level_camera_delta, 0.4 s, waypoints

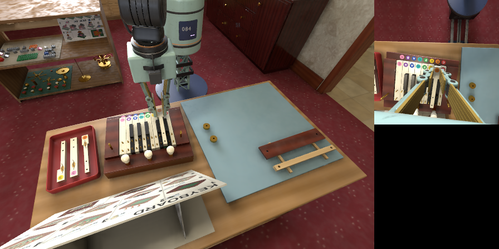R -91 469 444, -1 100 4, 97 0 22, 21. Camera 1332, 2 78 62, 100 -2 0

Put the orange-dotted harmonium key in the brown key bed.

R500511500500500500490
